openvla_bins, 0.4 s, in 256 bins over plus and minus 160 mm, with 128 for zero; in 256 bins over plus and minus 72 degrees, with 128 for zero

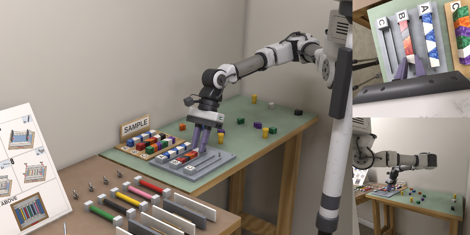R 69 95 1586, -24 97 0, -77 -19 61, 19. Base. Camera 701, 1 -93 -36

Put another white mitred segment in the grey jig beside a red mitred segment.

129 130 126 130 127 131 30 128 128 128
